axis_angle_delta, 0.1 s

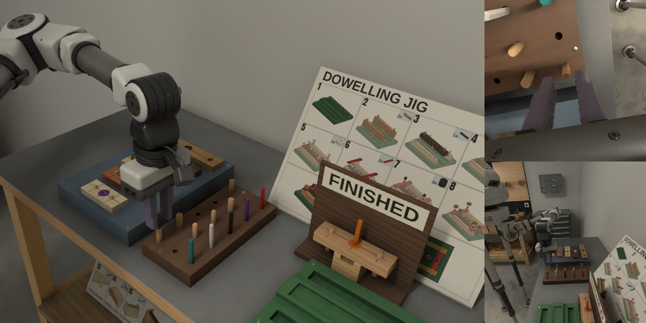R 506 -240 55, -1 1 -100, -99 11 1, 23. Base. Camera 44 -669 571, 73 43 -54, 53 -84 5

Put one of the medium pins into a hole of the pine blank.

position: -0.1 0.0 -1.2
base: 0.0 0.0 0.0
